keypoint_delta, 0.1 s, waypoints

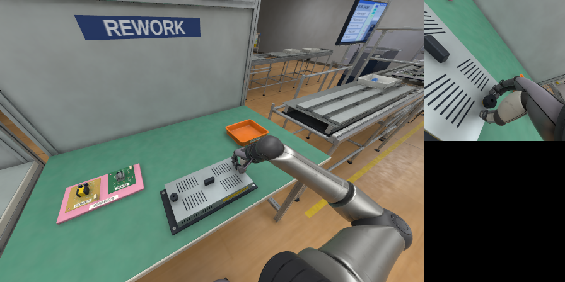R 108 440 373, 1 100 -1, -41 1 91, 34, tips 12 16 105, 19 63 105, 5 62 105, -8 34 55. Base. Camera 1306, 0 63 77, 100 0 0

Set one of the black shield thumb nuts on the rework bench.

R500500501479501492519500511t500500500i501500500r500500500 B500500500
